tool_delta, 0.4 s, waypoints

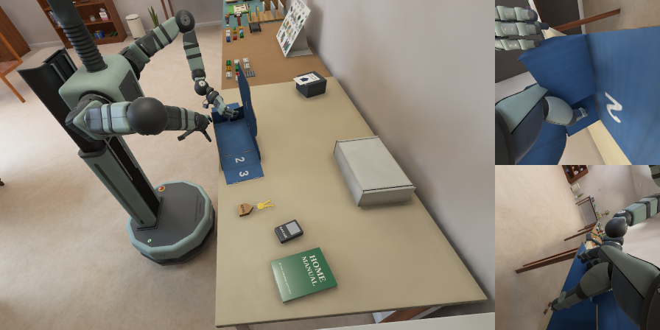R -235 641 832, 21 95 24, -22 -20 96, 81, tips 13 -10 103, 18 89 104, 4 89 105, -12 91 102. L -118 649 949, 81 58 10, -11 -1 99, 0, tips 13 -34 104, 18 -44 105, 2 -43 104, -11 -42 101. Base. Camera 1462, -7 72 69, 100 9 0

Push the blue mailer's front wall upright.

R517426467510512506500t500500500i500499501m500499500r500499500 L515499494500497502500t505467480i498520489m501508495r500501499 B500500500
